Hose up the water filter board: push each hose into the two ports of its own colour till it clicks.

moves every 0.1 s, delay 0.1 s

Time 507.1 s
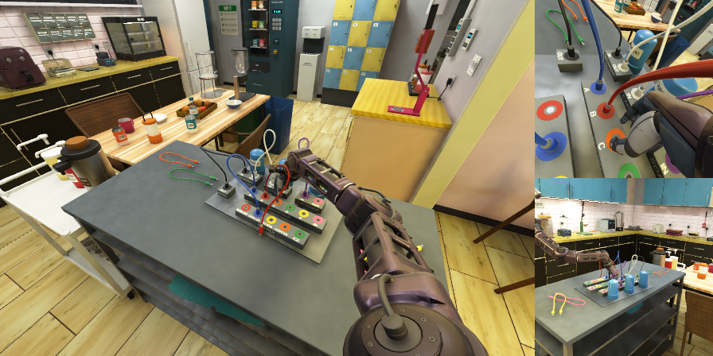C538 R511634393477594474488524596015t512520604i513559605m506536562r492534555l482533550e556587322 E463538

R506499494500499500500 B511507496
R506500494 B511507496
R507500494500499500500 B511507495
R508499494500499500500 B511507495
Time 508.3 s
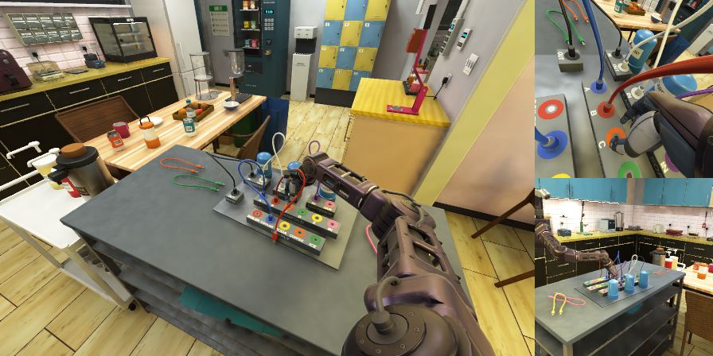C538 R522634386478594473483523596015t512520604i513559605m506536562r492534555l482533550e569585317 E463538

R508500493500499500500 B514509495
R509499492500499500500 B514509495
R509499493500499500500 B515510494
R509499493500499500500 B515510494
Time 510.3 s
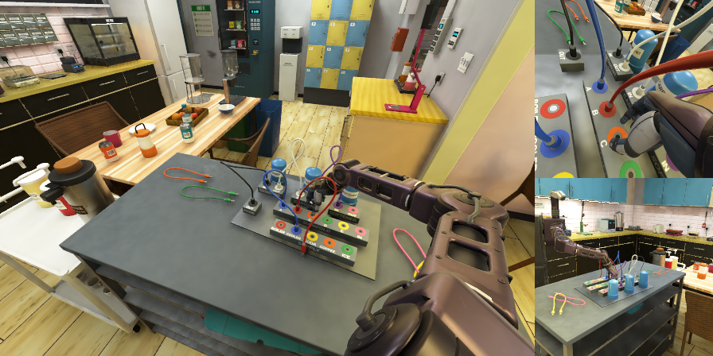C538 R540634375480594472476523594015t512520604i513559605m506536562r492534555l482533550e585572308 E463538

R506500496 B508505497
R505500496 B508505497
R503499497 B507505497
R503499497 B506504498
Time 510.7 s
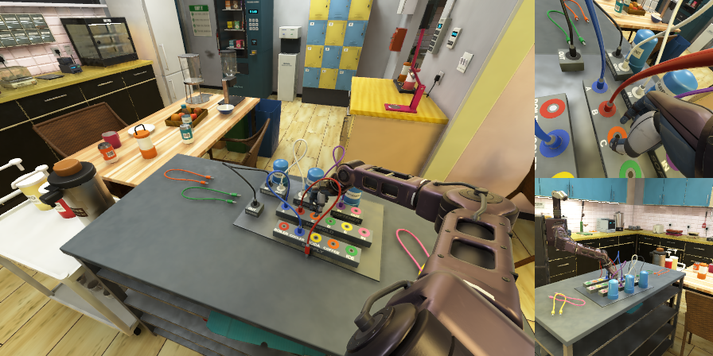C538 R542634374480594471475523594015t512520604i513559605m506536562r492534555l482533550e586570307 E463538

R503500497500499500500 B505503498
R503500497 B505503498
R503499498 B504502498
B503502499
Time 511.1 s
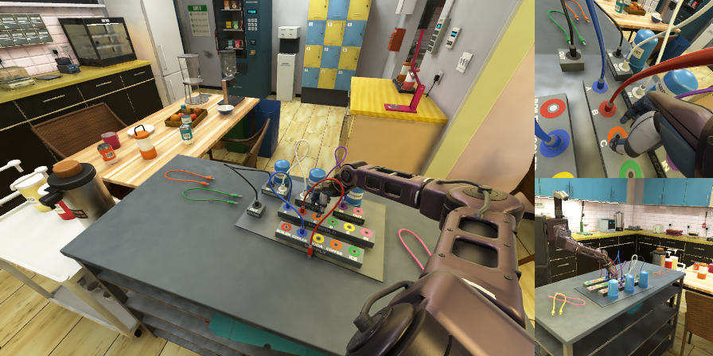C538 R544634374480594471474524594015t512520604i513559605m506536562r492534555l482533550e587568307 E463538

hold
R500500498 B501501499
hold
hold
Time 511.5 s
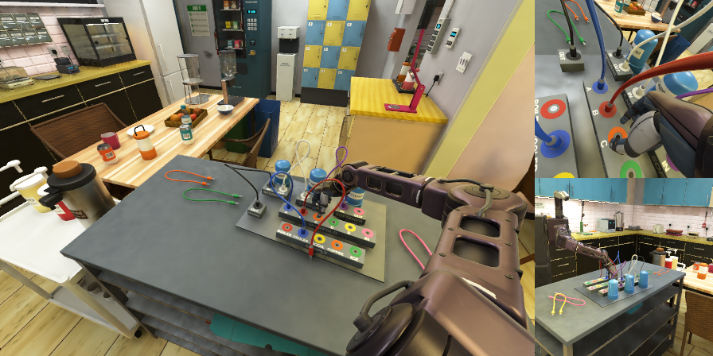C538 R544634373480594471474524594015t512520604i513559605m506536562r492534555l482533550e587567307 E463538

hold
R502499499499500496500
R506499499498501491500
R509500497497502488500
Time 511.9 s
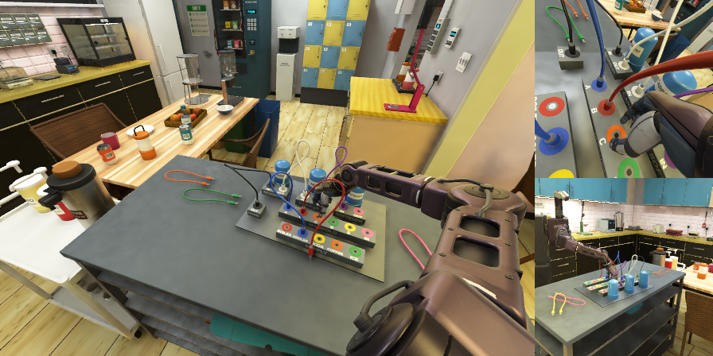C538 R546634373486594470476526593015t512520604i513559605m506536562r492534555l482533550e587567307 E463538

R513500496496504486500
R516499495497507485500
R518498494498509485500
R520499493500511487500
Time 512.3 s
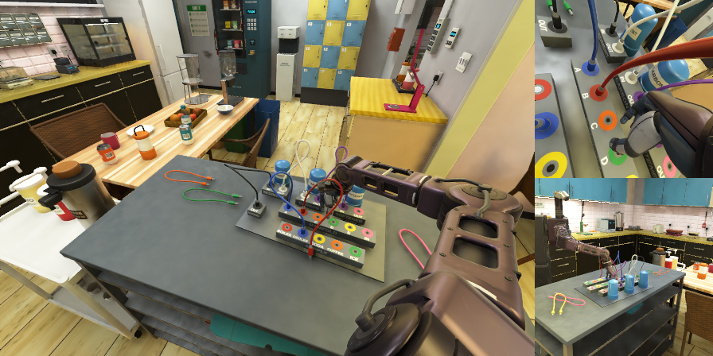C538 R553634371502594466491534594015t512520604i513559605m506536562r492534555l482533550e587567307 E463538

R520500493502513490500
R519500495504514492500
R519501497505514493500
R520501499507514494500
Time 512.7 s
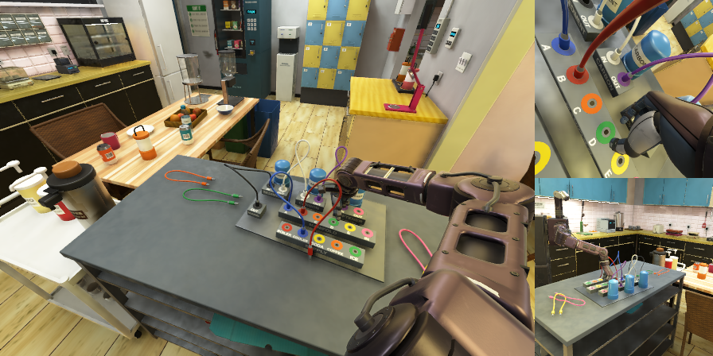C538 R561634370507595468512531594015t512520604i513559605m506536562r492534555l482533550e588563307 E463538

R519501501508514495500
R519501502510513495500
R520501503511512495500
R517500503509510496500
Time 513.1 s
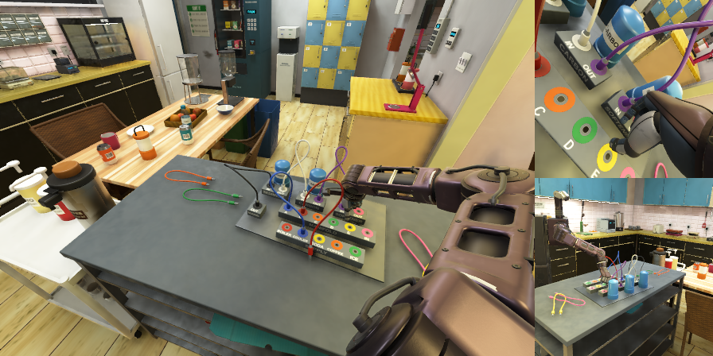C538 R570635370510597479532517593015t512520604i513559605m506536562r492534555l482533550e589558306 E463538

R513500503507508498500
R506500502505505499500
R502500500502502499500
hold
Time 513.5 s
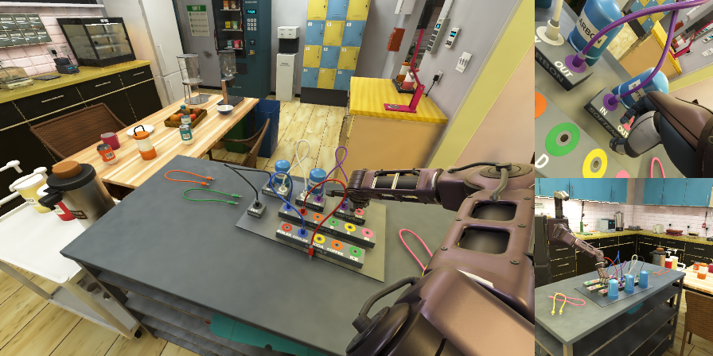C538 R574636372511599487542507591015t512520604i513559605m506536562r492534555l482533550e589555305 E463538

hold
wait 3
R498500500
hold
hold
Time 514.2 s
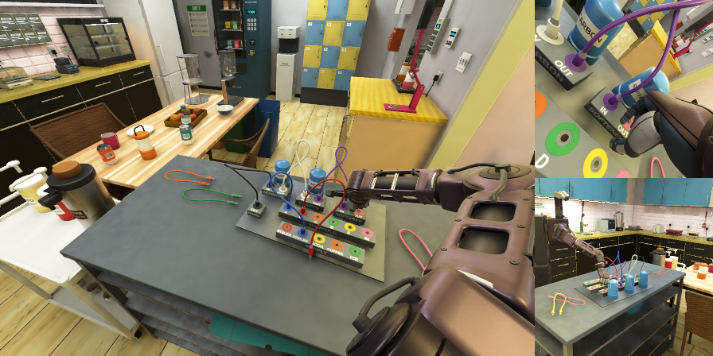C538 R574636372511598487542507591015t512520604i513559605m506536562r492534555l482533550e589556305 E463538

hold
R506499501504503499500
R513499504507506497500
R519499506511508496500
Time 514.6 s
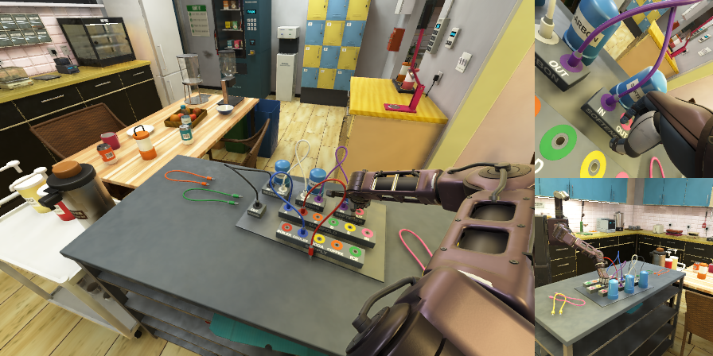C538 R576636373512599490544504590015t512520604i513559605m506536562r492534555l482533550e589556305 E463538

R522499508514509495500
R526499509515509494500
R527499510515509494500
R528498511515508494500
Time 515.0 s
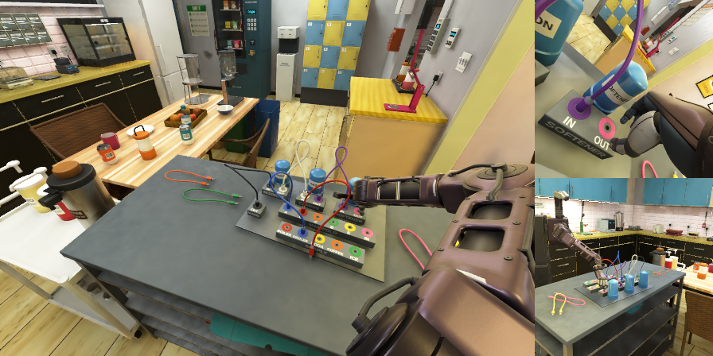C538 R587635377519598507555483582015t512520604i513559605m506536562r492534555l482533550e589555305 E463538

R527497511515507493500
R524497509513506493500
R518498506509504495500
R510499503505502497500
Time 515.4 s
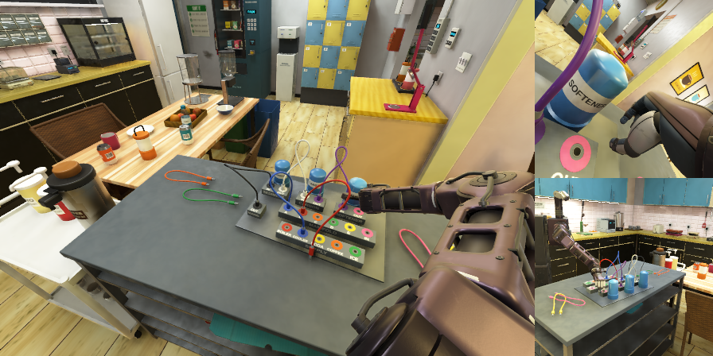C538 R598635382529593523560463571015t512520604i513559605m506536562r492534555l482533550e589559305 E463538

R503499501
hold
hold
R504498497
R512495495
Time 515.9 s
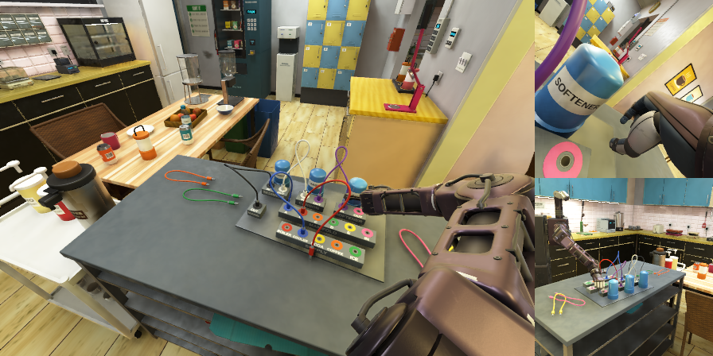C538 R600634383531591526560460570015t512520604i513559605m506536562r492534555l482533550e589560305 E463538

R522489491
R529483488
R530473488
R529464489
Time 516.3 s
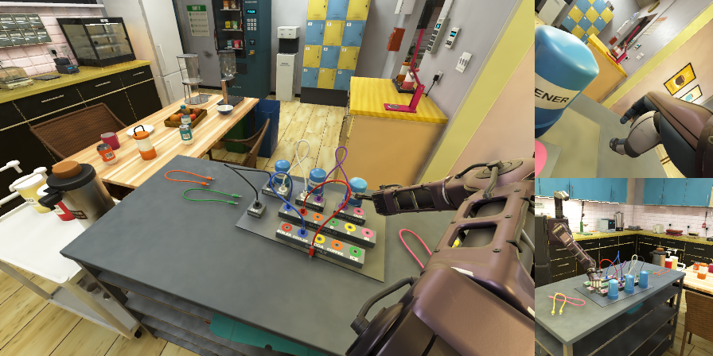C538 R608630379531591526560460570015t512520604i513559605m506536562r492534555l482533550e589551304 E463538

R523457491
R517455493
R510461495
R505469497
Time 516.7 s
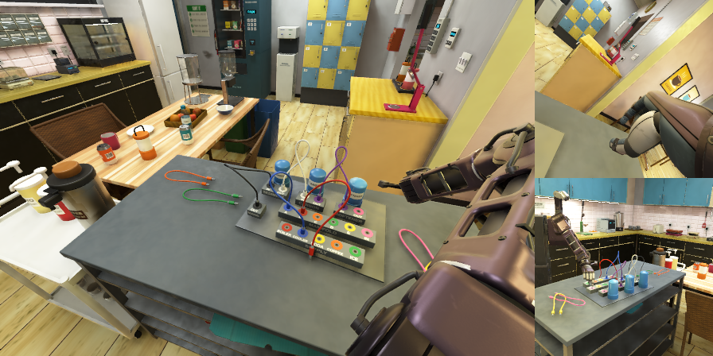C538 R619614376531591526560460570015t512520604i513559605m506536562r492534555l482533550e588534301 E463538

R502482499
R500493500
hold
hold
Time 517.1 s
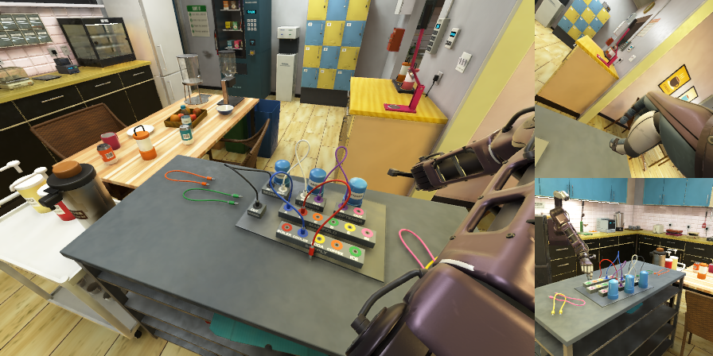C538 R621606375531592526560460570015t512520604i513559605m506536562r492534555l482533550e586528299 E463538

hold
R499495499e498496502
R499487499e498488502
R498479500e499482501
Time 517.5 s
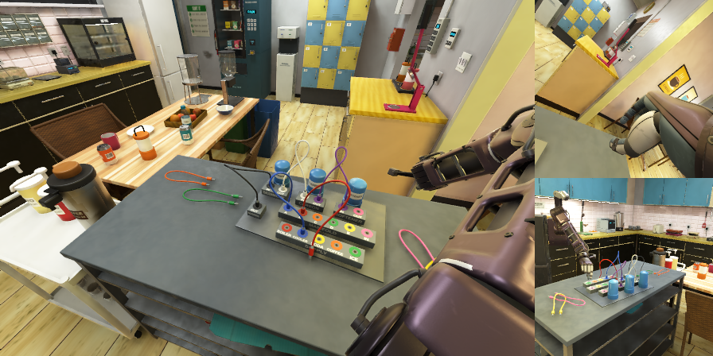C538 R621605375531591525560460570015t512520604i513559605m506536562r492534555l482533550e586528299 E463538

R498474499e499478500
R499476499e500479500
R499479499e501481501
R499478500e501480501
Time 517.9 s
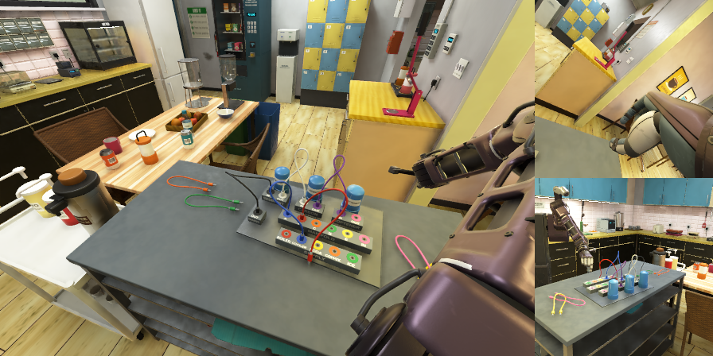C538 R621604375531592526560460570015t512520604i513559605m506536562r492534555l482533550e585527299 E463538

R499477500e501480501
R499478499e501480501
R499482499e501483502
R499489499e502490502
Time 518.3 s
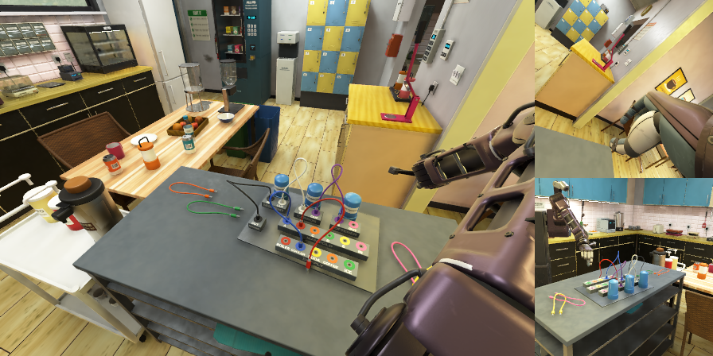C538 R621604375531591526560460570015t512520604i513559605m506536562r492534555l482533550e585527299 E463538

Re501497502
R499499500
hold
hold
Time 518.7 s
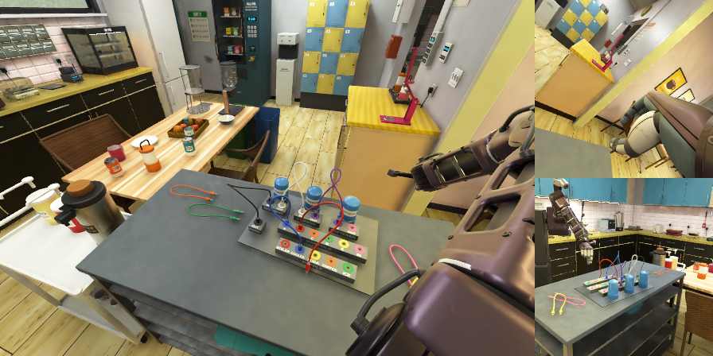C538 R621606375531592526560460570015t512520604i513559605m506536562r492534555l482533550e585527300 E463538

hold
B497501500
B487505500
B473510500
B460515499
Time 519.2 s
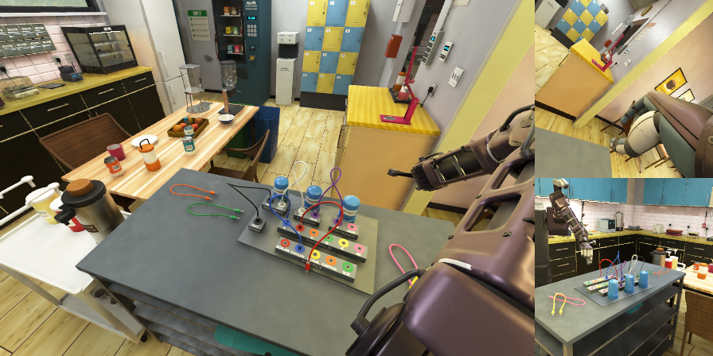C538 R621606375531592525560460570015t512520604i513559605m506536562r492534555l482533550e586527298 E463538

B451518499
B447519499
B447519499
B451518499
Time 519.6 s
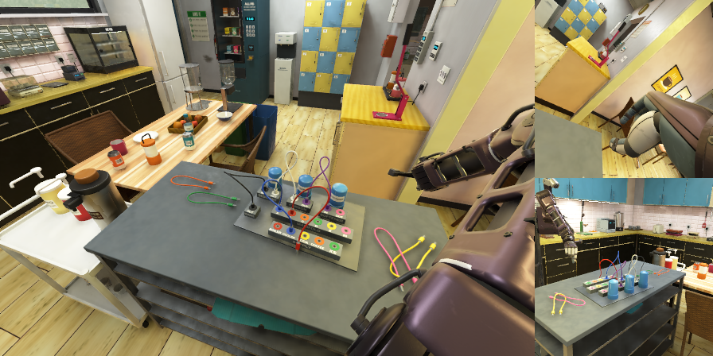C538 R621605375531591526560460569015t512520604i513559605m506536562r492534555l482533550e585527300 E463538

B460515500
B472510500
B485505500
hold
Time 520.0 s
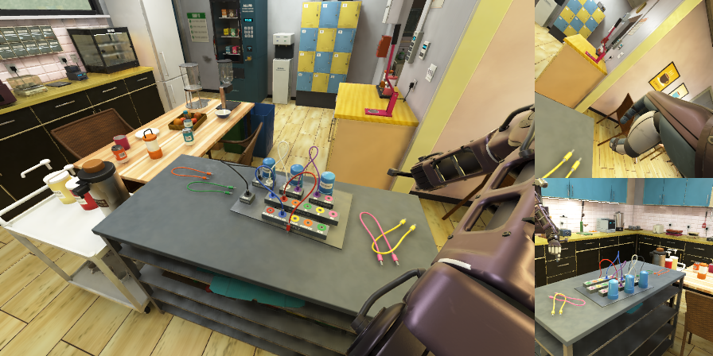C538 R620605376531591526560460569015t512520604i513559605m506536562r492534555l482533550e585528302 E463538

hold
hold
hold
hold
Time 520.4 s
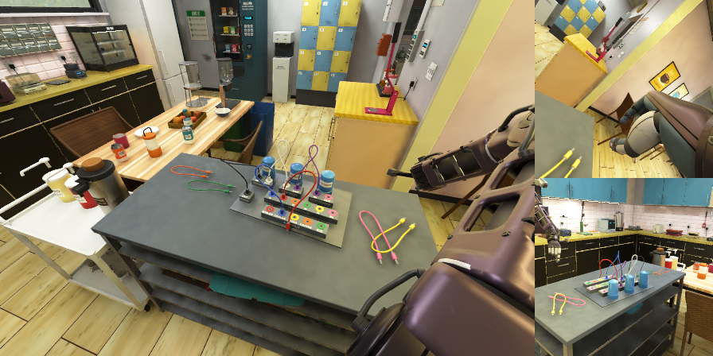C538 R621606375531592525560460570015t512520604i513559605m506536562r492534555l482533550e586527299 E463538

hold
hold
hold
R492503500499495500500
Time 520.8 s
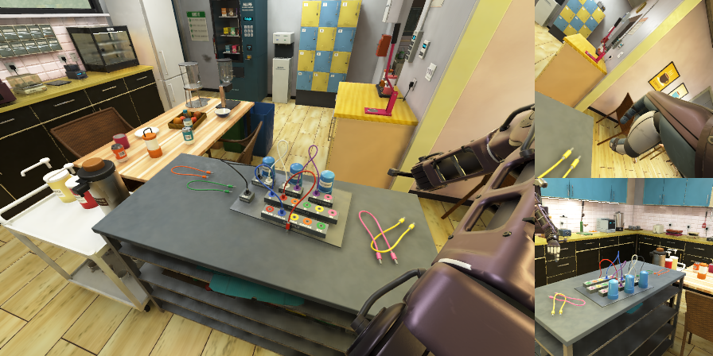C538 R621606375531592526560460570015t512520604i513559605m506536562r492534555l482533550e585527300 E463538

R485505499498490499500
R478509499498486499500
R473512500498483499500
R468514501497481499500
